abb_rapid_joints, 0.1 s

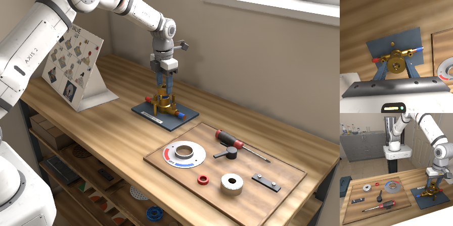R joints -7 49 74 1 56 -163, 717 86 113, 1 1 -100, -18 -98 -1, 50. Torso joints 526. Base. Camera -15 -664 639, 61 60 -52, 70 -72 -1
MoveAbsJ [-7.3,49.5,73.8,0.6,55.9,-162.7], vmax, fine, tool0;
g_MoveTo 49.6;
Set_torso [526.4];
Set_base [0.0,0.0,0.0];

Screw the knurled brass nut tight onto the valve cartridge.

MoveAbsJ [-7.3,50.0,73.9,0.6,55.3,-162.7], vmax, fine, tool0;
g_MoveTo 39.9;
Set_base [0.1,0.0,0.0];
